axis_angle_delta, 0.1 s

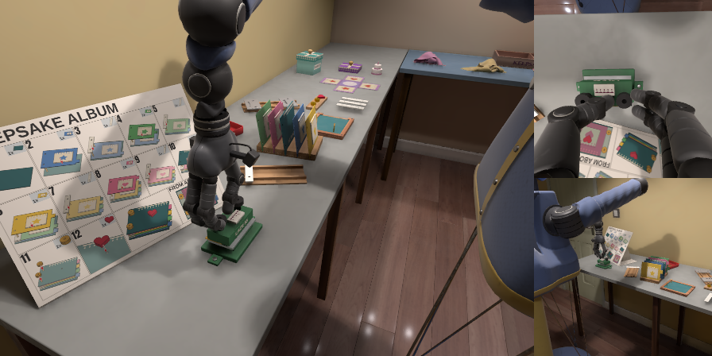R 606 116 95, 0 0 -100, 7 100 0, 27, tips 0 -26 177, 15 21 177, -15 26 178. Base. Camera 303 552 509, 36 -77 -54, -90 -43 1

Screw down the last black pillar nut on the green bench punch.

position: 0.1 0.1 -0.1; rotation: 0.00 0.00 1.00 25.5; gripper: 2.9; thumb: 0.0 -0.1 0.0; index: 0.0 0.3 0.2; middle: 0.0 -0.1 0.0
base: 0.0 0.0 0.0
